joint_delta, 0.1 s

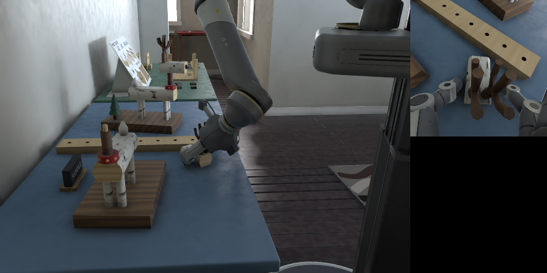R joints 5 76 31 133 78 -100 111, 451 51 27, 57 -40 -72, -52 -85 7, 63, tips 0 -44 176, 30 124 157, 0 42 178, -30 123 159. Torso joints 902. Camera 164 927 438, 28 -89 -36, -96 -30 0

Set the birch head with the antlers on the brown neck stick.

R500499500501499500500493t500505500i500500500m500495500r500503498
